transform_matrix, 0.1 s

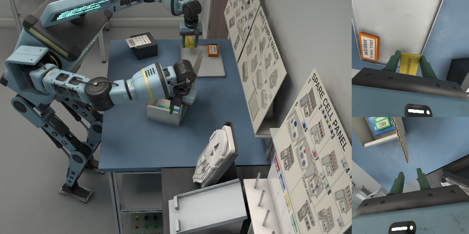R 642 -195 181, -10 0 -100, 100 0 -10, 34. L 521 399 71, 1 0 -100, -93 -37 0, 52. Base. Camera 958 -1286 1318, -20 67 -72, 95 31 3
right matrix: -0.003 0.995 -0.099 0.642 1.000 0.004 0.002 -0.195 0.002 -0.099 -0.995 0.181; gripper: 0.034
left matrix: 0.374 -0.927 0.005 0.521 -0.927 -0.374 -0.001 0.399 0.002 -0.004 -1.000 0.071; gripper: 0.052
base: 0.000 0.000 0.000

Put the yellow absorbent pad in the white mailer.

right matrix: -0.003 0.995 -0.099 0.642 1.000 0.004 0.002 -0.195 0.003 -0.099 -0.995 0.181
left matrix: 0.459 -0.889 0.006 0.525 -0.889 -0.459 0.001 0.371 0.002 -0.005 -1.000 0.113; gripper: 0.042
